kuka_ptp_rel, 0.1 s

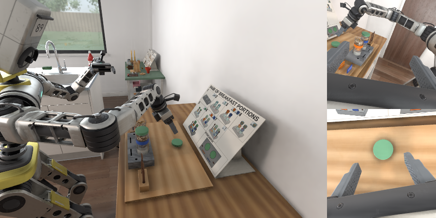R joints 93 46 -90 87 -109 75 51, 597 -263 130, 46 -7 -89, -14 -99 0, 78. L joints 41 41 -3 98 -49 89 -40, 409 183 312, -8 -99 -7, -99 7 8, 110. Torso joints 395. Base. Camera 226 -802 544, 47 77 -44, 86 -51 2

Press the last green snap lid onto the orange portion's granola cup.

R: PTP_REL {A1 -1.56, A2 -0.91, A3 -0.37, A4 -2.02, A5 -0.76, A6 -1.86, A7 -0.48}
L: PTP_REL {A1 -0.03, A2 0.01, A3 0.03, A4 -0.08, A5 0.03, A6 0.06, A7 -0.06}
